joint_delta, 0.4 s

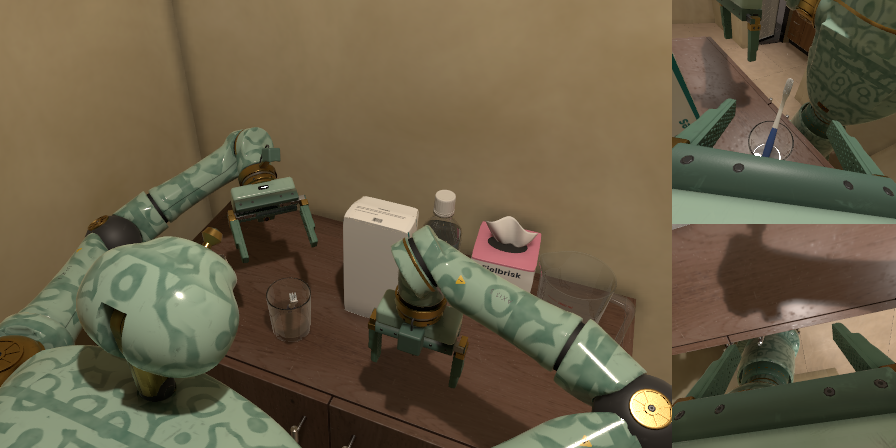R joints 133 53 -94 126 -107 115 -146, 436 -207 122, 0 0 -100, 0 -100 0, 110. L joints 101 22 -63 61 -90 138 -130, 536 70 181, -67 -63 -39, -69 72 2, 109. Torso joints 156. Camera -111 -337 835, 71 33 -63, 41 -91 -2

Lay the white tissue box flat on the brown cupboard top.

R499501500500500500500500 L581490536468440463652501
